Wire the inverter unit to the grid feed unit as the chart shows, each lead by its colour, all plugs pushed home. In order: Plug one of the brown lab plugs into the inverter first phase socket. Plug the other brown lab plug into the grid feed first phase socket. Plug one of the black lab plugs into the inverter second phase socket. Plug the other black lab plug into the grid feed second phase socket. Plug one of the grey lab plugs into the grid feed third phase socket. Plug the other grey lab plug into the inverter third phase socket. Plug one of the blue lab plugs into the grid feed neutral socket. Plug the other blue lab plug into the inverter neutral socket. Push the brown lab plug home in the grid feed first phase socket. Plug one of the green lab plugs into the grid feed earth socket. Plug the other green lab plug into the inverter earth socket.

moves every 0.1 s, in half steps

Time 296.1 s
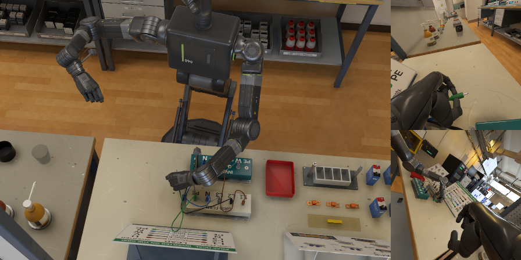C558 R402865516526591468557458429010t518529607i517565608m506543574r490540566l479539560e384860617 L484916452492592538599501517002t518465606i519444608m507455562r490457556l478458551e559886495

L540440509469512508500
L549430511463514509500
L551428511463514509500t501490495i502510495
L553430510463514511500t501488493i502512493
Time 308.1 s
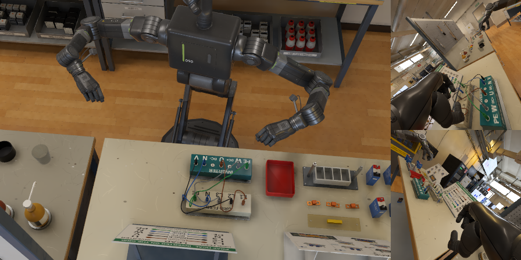C558 R403865516526591467557458429010t518529607i517565608m506543574r490540566l479539560e384860617 L570864466460591486586542529015t517474606i517433608m507457574r490460566l479461560e637867540

hold
hold
hold
hold
hold
hold
hold
hold
hold
hold
L500500498
done
